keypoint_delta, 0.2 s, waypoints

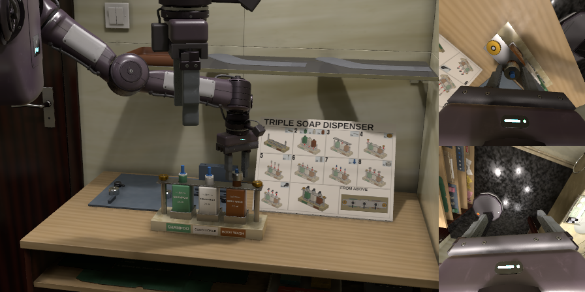R -45 184 837, 0 100 0, 16 0 -99, 110. L 52 551 1634, -1 100 0, -84 0 -55, 42. Base. Camera 721, 0 28 96, 100 -1 0

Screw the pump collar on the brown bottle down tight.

R500500500 L500500500512500509488499493 B500500500
